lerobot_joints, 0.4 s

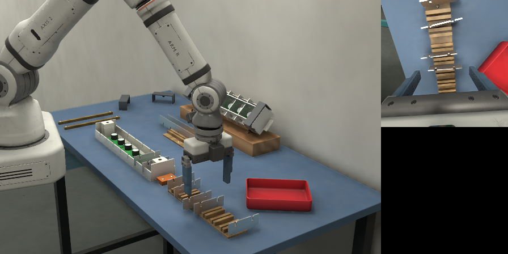R joints 36 39 107 1 34 -138, 479 -304 80, 0 1 -100, 98 20 0, 103. Torso joints 532. Base. Camera 35 -1371 670, 33 87 -36, 94 -35 0
{"j1.pos": 36.0, "j2.pos": 38.9, "j3.pos": 107.3, "j4.pos": 0.6, "j5.pos": 33.8, "j6.pos": -137.8, "grip.pos": 93, "t1.pos": 532.3, "forward.pos": 0.0, "left.pos": 0.0, "turn_left.pos": 0.0}

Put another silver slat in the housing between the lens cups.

{"j1.pos": 36.6, "j2.pos": 40.4, "j3.pos": 106.2, "j4.pos": 0.3, "j5.pos": 33.3, "j6.pos": -138.1, "grip.pos": 93, "t1.pos": 532.4, "forward.pos": 0.1, "left.pos": 0.0, "turn_left.pos": 0.0}
